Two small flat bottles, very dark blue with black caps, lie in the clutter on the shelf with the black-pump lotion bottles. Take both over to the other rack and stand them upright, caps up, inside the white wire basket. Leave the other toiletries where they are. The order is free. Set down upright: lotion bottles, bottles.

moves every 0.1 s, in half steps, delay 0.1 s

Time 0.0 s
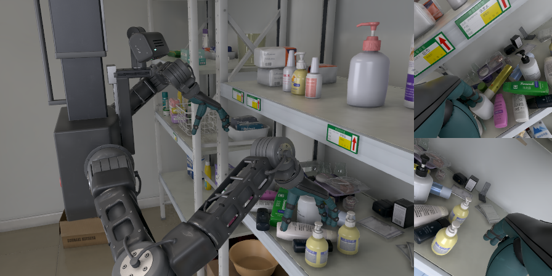C517 R557612444501600500595499532096t515488623i521606624m504606625r487607622e471605384 L500582548501600500405501468096t515512623i521394624m504394625r487393622e448547626

hold
Lm500502500
Li498500500m500519499r500511501
Li496500500m500544485r500542494
Li495500500m502556462r502564467
Lm502542456r503552447
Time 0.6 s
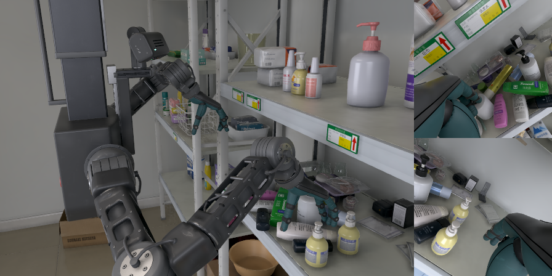C517 R557612444501600500595499532096t515488623i521606624m504606625r487607622e471605384 L500582548501600500405501468087t515512623i518395624m504426618r487421620e448547626

Li498500500m502519468
Lr501503475
Lm500502493r500500492
Lm500500495r500500496
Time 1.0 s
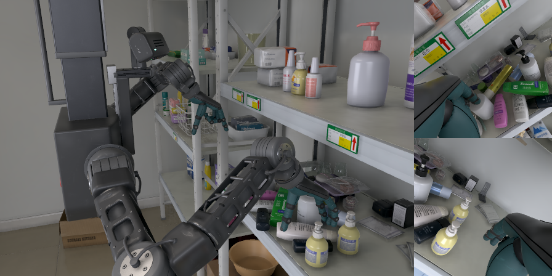C517 R557612444501600500595499532096t515488623i521606624m504606625r487607622e471605384 L500582548501600500405501468072t515512623i516395624m506456579r490460569e448547626

Rm500498500
Ri498500500m500481499r500489501
Ri496500500m500456485r500458494
Ri495500500m502444462r502436467
